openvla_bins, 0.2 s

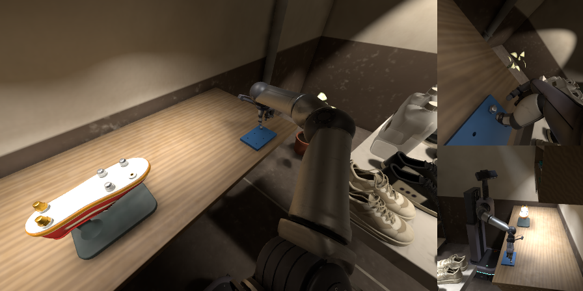R 208 -116 754, 0 72 70, 72 -48 49, 18, tips 12 18 104, 13 60 105, 6 37 62, -8 34 55. Base. Head -36 44. Camera 509, 0 -71 -70

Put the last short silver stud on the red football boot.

128 128 128 128 128 128 55 128 128 128 128 128 128 128 128 128 128 128 128 128 128 128 128 128
